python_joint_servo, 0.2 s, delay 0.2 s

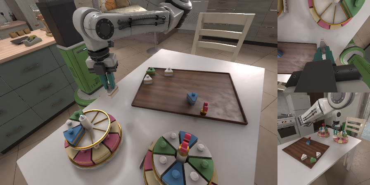R joints -22 65 100 127 -64 -98 -49, 535 -217 181, 0 0 -100, -83 -56 0, 16. Torso joints 490. Base. Camera 894 -450 484, -50 56 -66, 80 60 -10
arm.servo_j([-0.384, 1.129, 1.740, 2.216, -1.121, -1.711, -0.863])
arm.gripper.move(0.016)
torso.move(0.490)
base.move(0.000, 0.000, 0.000)

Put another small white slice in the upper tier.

arm.servo_j([-0.076, 1.153, 1.625, 2.015, -1.175, -1.697, -1.061])
arm.gripper.move(0.012)
torso.move(0.489)
